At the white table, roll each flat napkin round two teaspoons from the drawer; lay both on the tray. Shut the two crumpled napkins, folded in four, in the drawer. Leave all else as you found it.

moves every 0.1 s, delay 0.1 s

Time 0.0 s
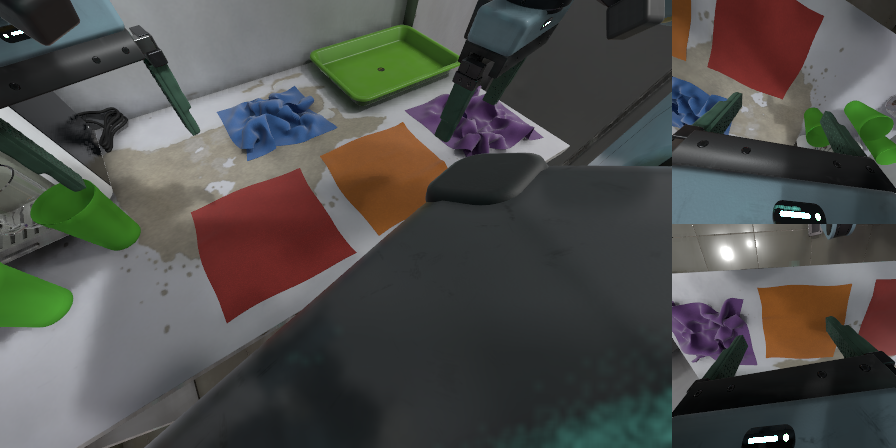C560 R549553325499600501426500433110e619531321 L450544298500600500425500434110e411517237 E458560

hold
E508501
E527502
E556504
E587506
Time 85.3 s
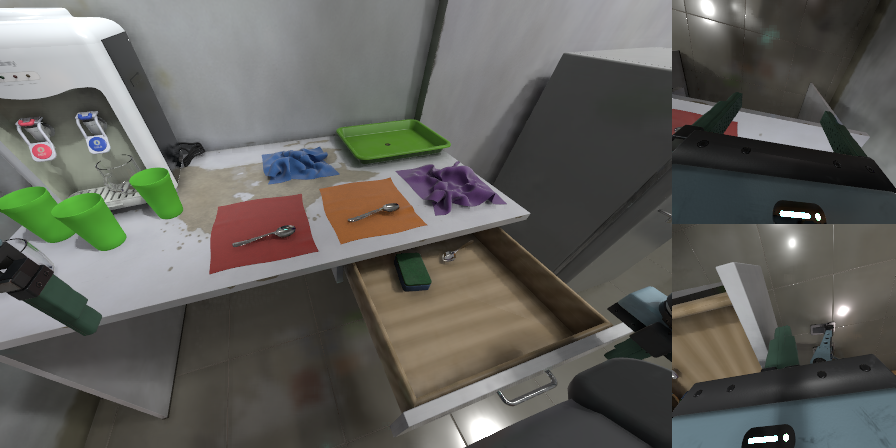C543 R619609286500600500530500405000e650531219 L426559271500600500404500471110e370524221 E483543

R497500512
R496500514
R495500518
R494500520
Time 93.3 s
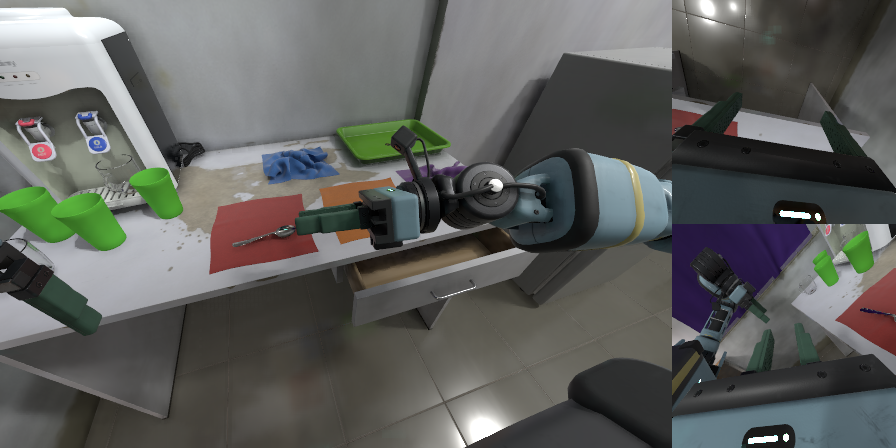C543 R491551302402516487494541591030e621545294 L426559271500600500404500471110e370524221 E483543

R513531492519488487500e501499499
R514528495517489488500e501500499
R515526497515490489500e501499499
R514523498513491490500e502498499
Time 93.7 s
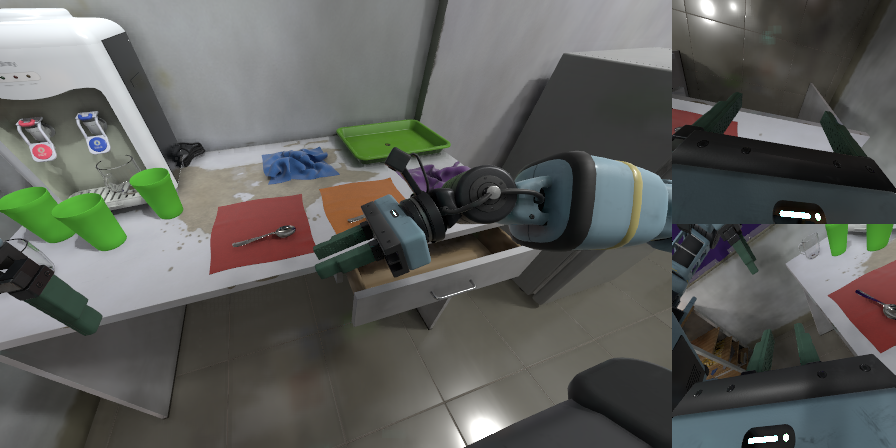C543 R497565299411539478483517597030e621544294 L426559271500600500404500471110e370524221 E483543

R513521500511492491500e499500500
R512518501509494492500
R510514501507495493500
R508510501506496494500
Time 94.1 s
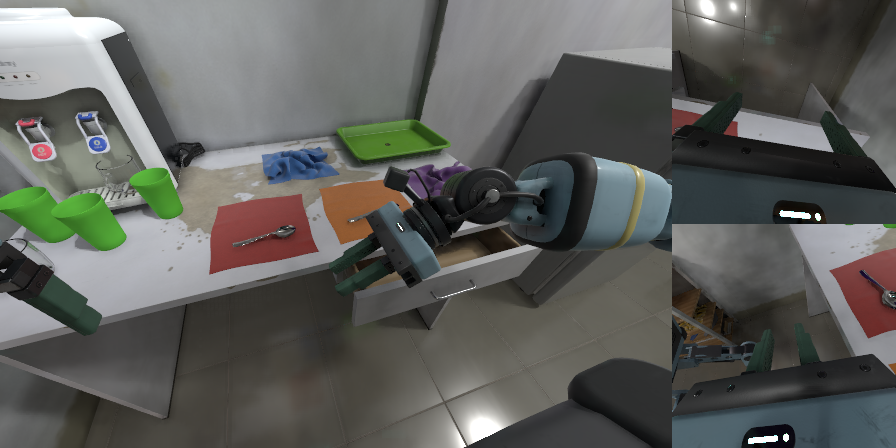C543 R503574299419554476473504596030e622544293 L426559271500600500404500471110e370524221 E483543

R505507500504497496500
R503504500
hold
R500500500500500500500
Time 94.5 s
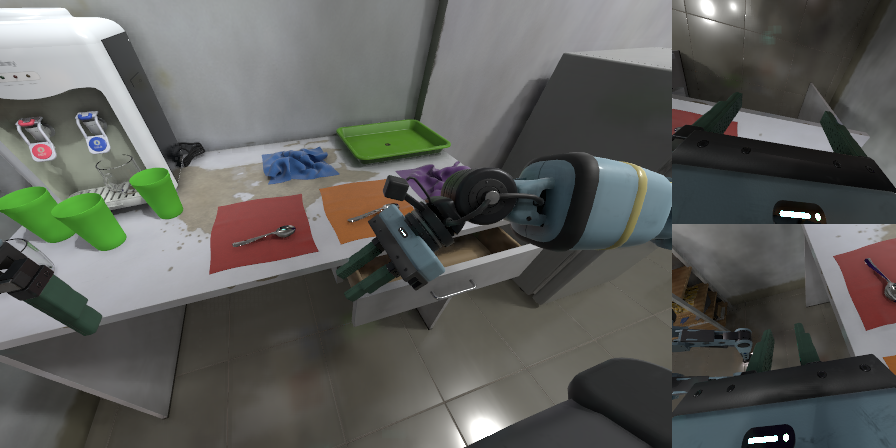C543 R505576299423559476470500595030e622544293 L426559271500600500404500471110e370524221 E483543

hold
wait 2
L500501502501500500500
L500502506503500500500
L500502509504501499500
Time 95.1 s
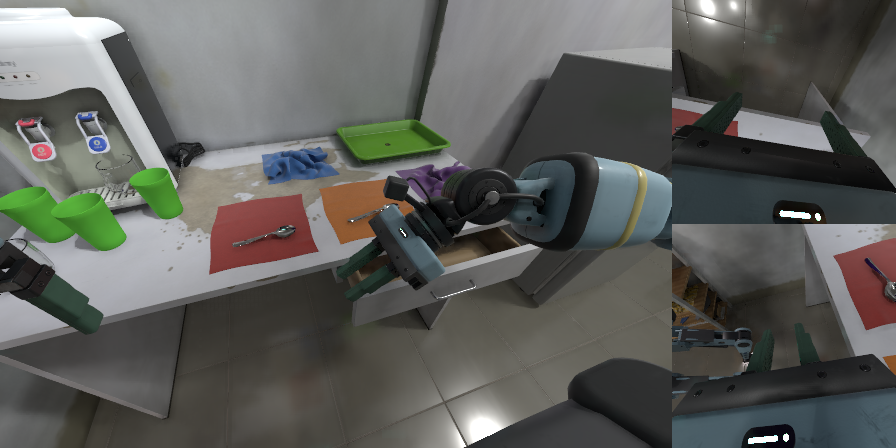C543 R505576299423559476470500595030e622544293 L426559272500600502404501471110e370525221 E483543

L499503513506501499500
L498504517508501499500
L498504521511501499500e500501498
L498504525512502500500e498500496
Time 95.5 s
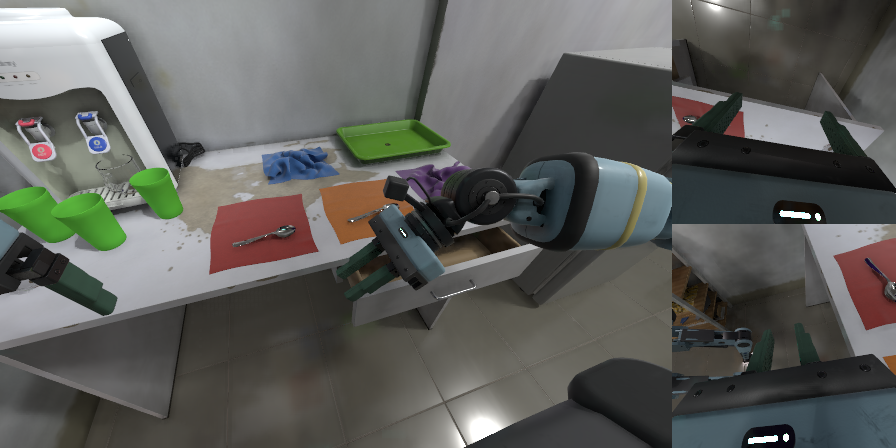C543 R505576299423559476470500595030e622544293 L425561279502599514404506473110e370526220 E483543

L497503528514503500500
L495502531516504500500
L494500533518505501500
L494498535519506503500e498503496
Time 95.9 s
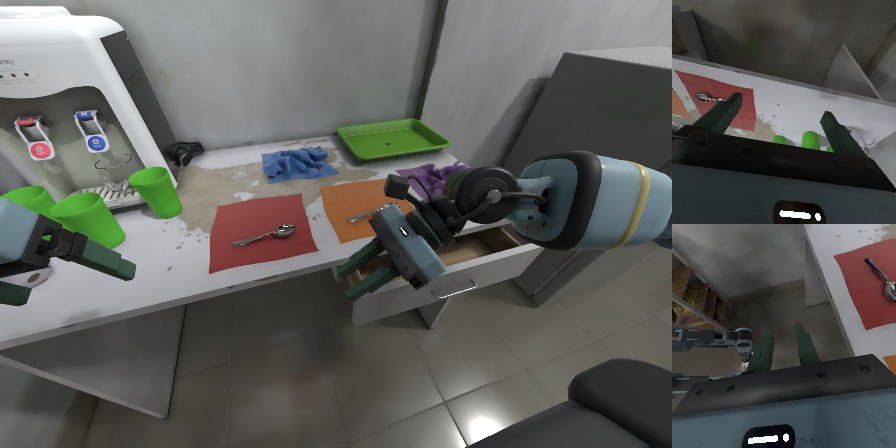C543 R505576299423559476470500595030e622544293 L424561293503593537402511481110e369528219 E483543

L493496536520507504500e497502496
L492493537522508505500e497505495
Re500501500 L492491536523509507500e497508494
L493487535524511509500e498508495
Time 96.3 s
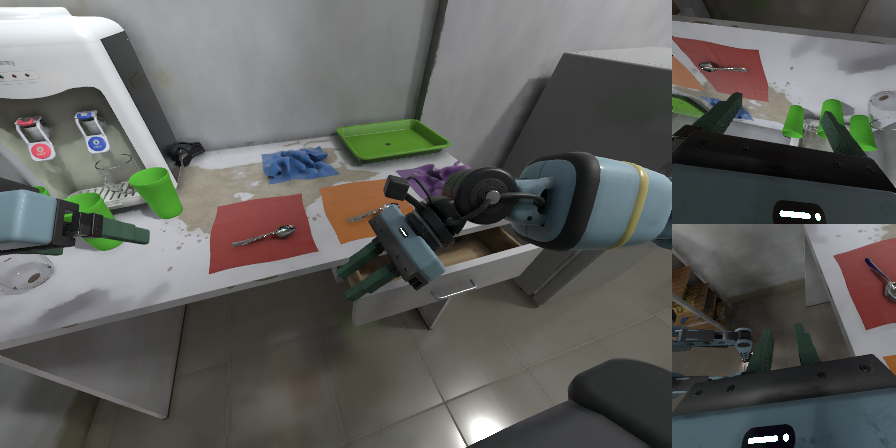C543 R505576299423559476470500595030e622544293 L420558309502577564400506496110e368530217 E483543

L495484532524512511500e498507495
L496483529524513513500e496508492
L499480526525515515500e497509493
L502480521525516517500e497507492
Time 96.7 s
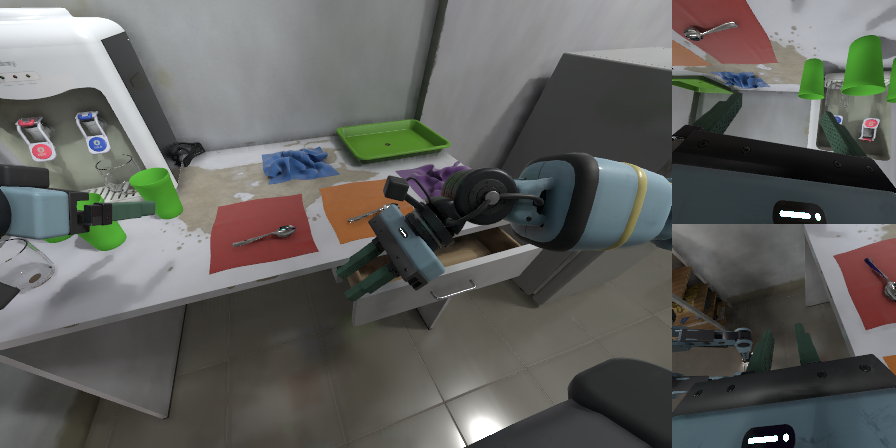C543 R505576299423559476470500595030e622544293 L419551322506550587402485515110e367534215 E483543

L507480515524517519500
L512479510524519522500
L517482504524520524500
L522484499524521526500
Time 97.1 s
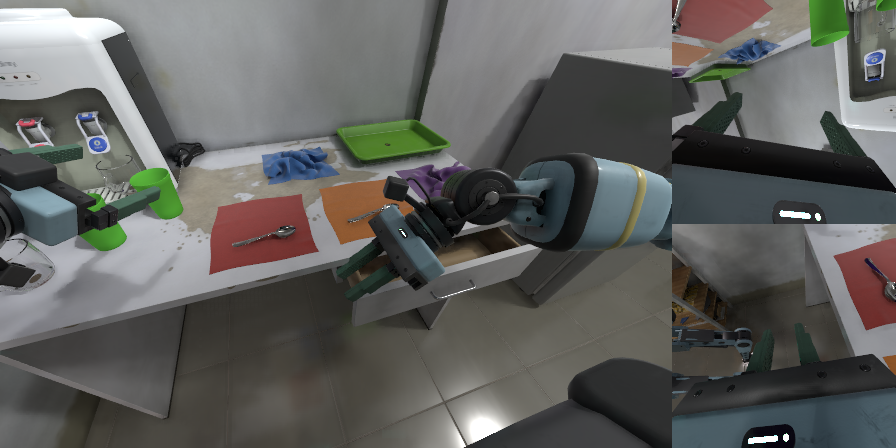C543 R505576299423559476470500595030e622544293 L424542327521520596420447528110e366537213 E483543

L528486493524521529500e499504496
L532489488525521531500e499505497
L535494483525522531500e499506497
L536499479524522532500e500506499
